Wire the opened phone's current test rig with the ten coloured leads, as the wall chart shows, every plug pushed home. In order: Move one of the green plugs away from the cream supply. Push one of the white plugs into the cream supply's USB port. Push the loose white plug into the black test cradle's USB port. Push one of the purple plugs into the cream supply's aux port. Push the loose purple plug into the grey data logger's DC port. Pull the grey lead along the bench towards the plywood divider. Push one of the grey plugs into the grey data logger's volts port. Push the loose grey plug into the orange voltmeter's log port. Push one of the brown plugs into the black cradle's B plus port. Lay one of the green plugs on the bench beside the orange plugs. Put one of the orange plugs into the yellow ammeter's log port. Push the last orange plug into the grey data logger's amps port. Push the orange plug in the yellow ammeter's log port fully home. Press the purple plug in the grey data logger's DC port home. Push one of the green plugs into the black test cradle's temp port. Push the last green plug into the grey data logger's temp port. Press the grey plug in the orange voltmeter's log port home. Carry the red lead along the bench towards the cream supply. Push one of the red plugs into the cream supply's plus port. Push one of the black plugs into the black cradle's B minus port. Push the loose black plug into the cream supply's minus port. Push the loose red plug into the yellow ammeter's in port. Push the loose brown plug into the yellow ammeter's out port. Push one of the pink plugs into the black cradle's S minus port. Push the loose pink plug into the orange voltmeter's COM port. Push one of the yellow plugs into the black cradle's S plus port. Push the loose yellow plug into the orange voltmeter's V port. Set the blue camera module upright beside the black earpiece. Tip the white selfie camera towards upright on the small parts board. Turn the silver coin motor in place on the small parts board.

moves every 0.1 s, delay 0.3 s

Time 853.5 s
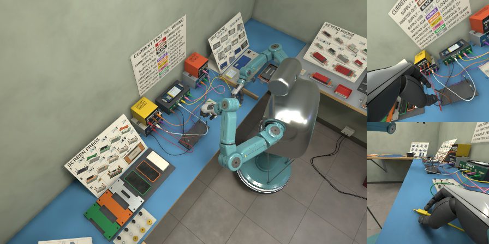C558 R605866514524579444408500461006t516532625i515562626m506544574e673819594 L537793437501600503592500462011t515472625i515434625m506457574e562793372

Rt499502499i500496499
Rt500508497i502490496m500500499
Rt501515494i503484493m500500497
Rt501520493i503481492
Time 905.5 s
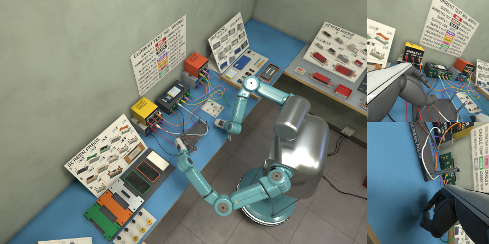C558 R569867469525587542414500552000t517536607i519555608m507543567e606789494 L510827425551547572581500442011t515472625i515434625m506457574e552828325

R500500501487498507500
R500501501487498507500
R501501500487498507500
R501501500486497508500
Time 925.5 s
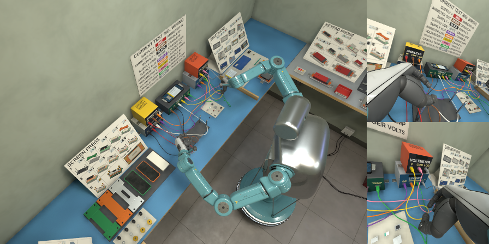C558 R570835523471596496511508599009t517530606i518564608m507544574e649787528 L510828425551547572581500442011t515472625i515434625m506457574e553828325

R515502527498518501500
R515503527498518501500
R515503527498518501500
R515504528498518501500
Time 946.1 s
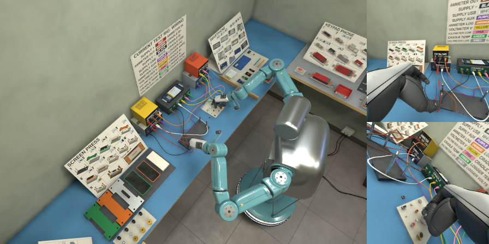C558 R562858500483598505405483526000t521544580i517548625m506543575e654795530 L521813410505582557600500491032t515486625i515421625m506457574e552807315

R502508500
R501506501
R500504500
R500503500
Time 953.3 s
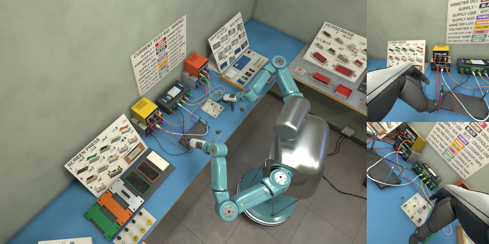C558 R574843492488599507415486550071t515489623i516605624m506543575e652787529 L522813410505582557600500491032t515486625i515421625m506457574e552807315

R503500498496516504500t500511500i500489500
R503500498496518505500t500511500i500489500
R503500498496518505500t500512500i500487500
R503500498496517505500t500512500i500488500
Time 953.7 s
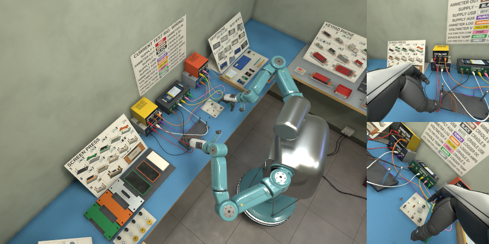C558 R575843491485599506422484561054t516500625i516593625m506543575e649788528 L522813410505582557600500491032t515486625i515421625m506457574e552807315

R503501498496517505500t500511500i500488500
R502500498496518506500t500510500i500488500e485498494
R502500498496518505500t500509500i500488500
R503500498496518505500t500509500i500488500
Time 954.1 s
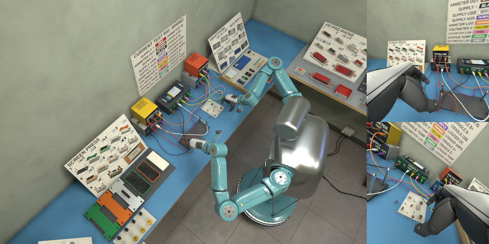C558 R576843491478598504442484580033t515513625i516579625m506543575e644788526 L522813410505582557600500491032t515486625i515421625m506457574e552807315

R503501498496517505500t500510500i500495500e486498493
R503501498496517505500t500504500e487492492
R503500498496518505500t500509498i501489497m500500498e486490490
R503500497496518505500t500502500i500497500m500500499e486491490
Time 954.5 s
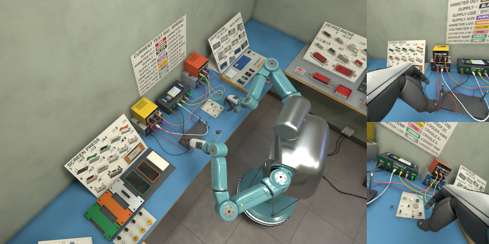C558 R577843490471595505469486594013t515526625i516564626m506543575e638788523 L521813410505582557600500491032t515486625i515421625m506457574e552807315

R502501498497518506500t500505499i500496499e486489489
R501503499498518506500t501513496i502490496m500500498e485488487
R500505498500517507500t500501500i500499500m500500501e483489486
R499507498501517507500i499505502e480494483
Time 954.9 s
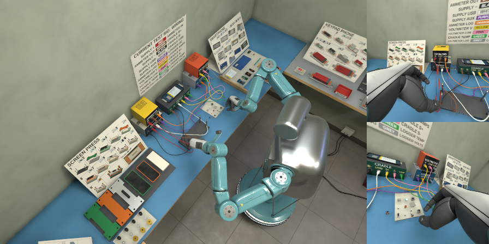C558 R578843489464593508495490599005t515531624i516559625m506543573e632783519 L521813410505582557600500491032t515486625i515421625m506457574e552807315

R498508499503517507500t499493502i498509503e479494482 L500500500
R497509500504517507500e478494479
R497510500504517507500e478495477
R497510499504517507500e479497477
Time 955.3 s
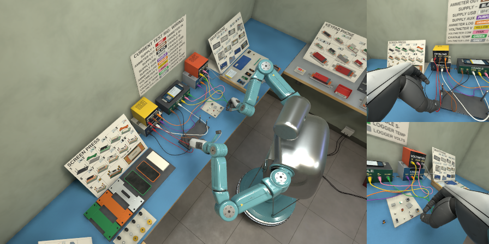C558 R577845489459589517518490598002t516534624i516559625m506543574e624780512 L521813410505582557600500491032t515486625i515421625m506457574e552807315

R497510499504517507500e480499477
R497510500504517508500e482500478
R496510500504517508500e483504479
R496510500504517507500
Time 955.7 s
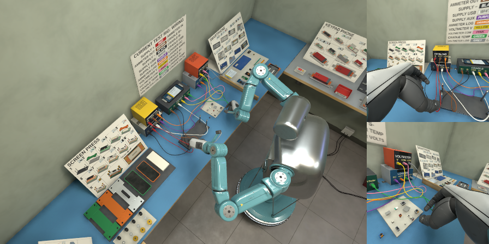C558 R576849489456583533543488590006t515532624i515561625m506544574e615779502 L522813410505582557600500491032t515486625i515421625m506457574e552807315

R497510499503517507500
R497510499503517507500
R496510500504517507500
R496510500504515507500
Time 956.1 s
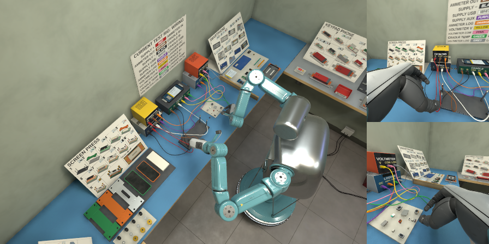C558 R575853490457576549565489575006t515532624i515561625m506544574e608783495 L522813410505582557600500491032t515486625i515421625m506457574e552807315

R496508500503513506500
R498505500502509505500
R499503500501505502500
hold
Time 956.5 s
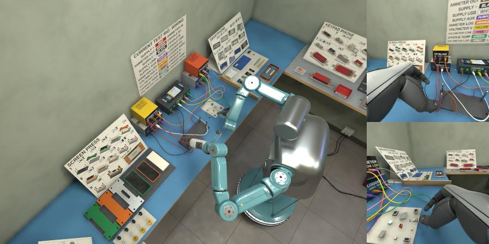C558 R573857490462569562582493557006t515532624i515561625m506544574e604789491 L522813410505582557600500491032t515486625i515421625m506457574e552807315

R500500500
hold
R500500500500499500500
R499501501
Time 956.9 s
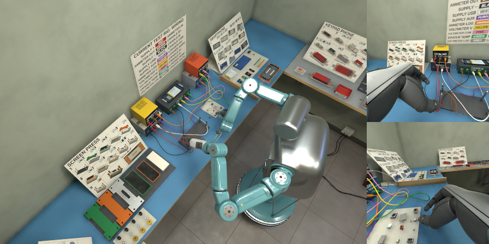C558 R573858490465567566586495551006t515532624i515561625m506544574e603791490 L522813410505582557600500491032t515486625i515421625m506457574e552807315

R499503503500498501500
R498505504499497501500
R498506505499497501500
R497507505499496501500
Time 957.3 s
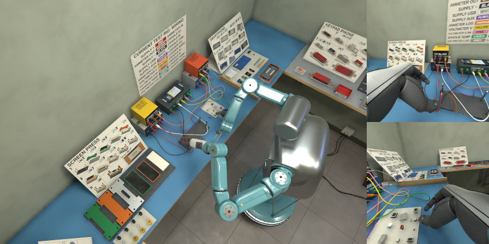C558 R573859491463567565585495553006t515532624i515561625m506544574e604791490 L522813410505582557600500491032t515486625i515421625m506457574e552807315

R497508505499496502500
R498507505499496502500
R498505505499497501500
R499504503
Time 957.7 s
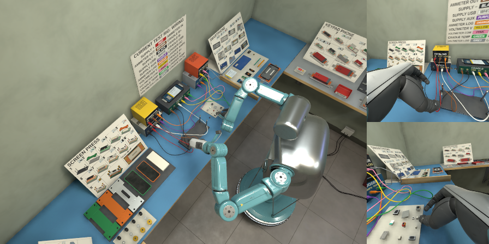C558 R571861493459567562582497557006t515532624i515561625m506544574e604791492 L522813410505582557600500491032t515486625i515421625m506457574e552807315

R499502502500499500500
hold
R500500500
hold
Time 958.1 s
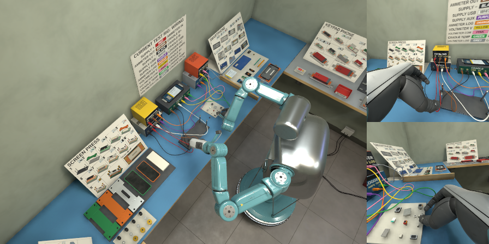C558 R571863494456567560580499560006t515532624i515561625m506544574e605792493 L522813410505582557600500491032t515486625i515421625m506457574e552807315

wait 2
R499501501
R499502502
R498502502
R498502502
R498502502
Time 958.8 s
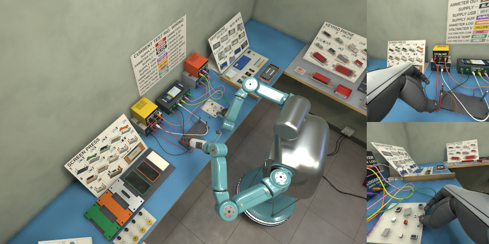C558 R570863495456567560580499560006t515532624i515561625m506544574e605792493 L522813410505582557600500491032t515486625i515421625m506457574e552807315

hold
R499501501
hold
hold
